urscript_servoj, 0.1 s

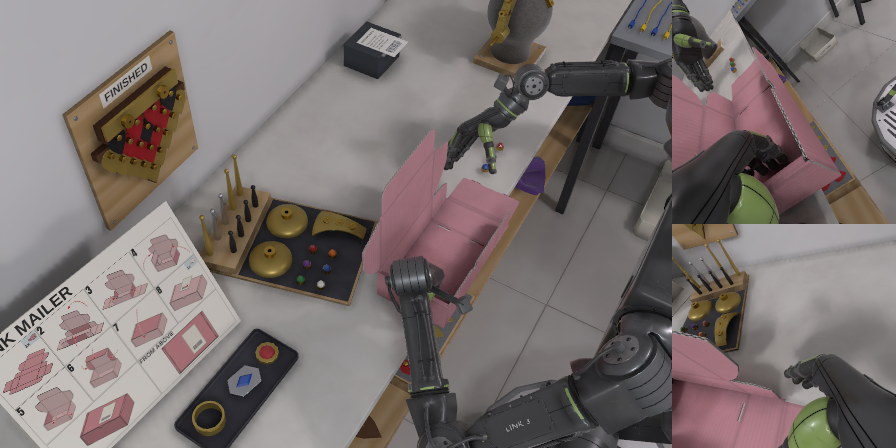R joints 76 67 -81 98 109 -50 45, 494 -222 97, -26 73 -64, 93 0 -37, 96, tips 15 -12 123, 21 106 124, 4 106 125, -13 107 122, -28 104 102. L joints 43 35 -41 108 73 -86 -37, 430 107 23, 9 10 -99, -4 100 9, 69, tips 15 -5 124, 21 -88 125, 4 -89 125, -13 -89 122, -27 -89 109. Torso joints 324. Base. Camera 146 877 1262, 34 -54 -77, -85 -53 0
servoj([1.3296, 1.1689, -1.4186, 1.7037, 1.8942, -0.8772, 0.7866]) # right
rq_move(0) # right
set_thumb([0.015, -0.012, 0.123]) # right
set_index([0.021, 0.106, 0.124]) # right
set_middle([0.004, 0.106, 0.125]) # right
set_ring([-0.013, 0.107, 0.122]) # right
set_little([-0.028, 0.104, 0.102]) # right
servoj([0.7539, 0.6071, -0.7242, 1.8864, 1.2701, -1.5019, -0.6525]) # left
rq_move(72) # left
set_thumb([0.015, -0.005, 0.124]) # left
set_index([0.021, -0.088, 0.125]) # left
set_middle([0.004, -0.089, 0.125]) # left
set_ring([-0.013, -0.089, 0.122]) # left
set_little([-0.027, -0.089, 0.109]) # left
set_torso([0.324])
set_base([0.000, 0.000, 0.0000])

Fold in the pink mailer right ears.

servoj([1.3290, 1.1655, -1.4189, 1.6990, 1.8951, -0.8782, 0.7849]) # right
set_thumb([0.015, -0.011, 0.123]) # right
set_little([-0.028, 0.104, 0.103]) # right
servoj([0.7339, 0.6062, -0.7334, 1.8703, 1.2551, -1.4802, -0.6733]) # left
rq_move(73) # left
set_index([0.021, -0.089, 0.125]) # left
set_little([-0.028, -0.091, 0.108]) # left
set_base([0.000, 0.000, -0.0001])
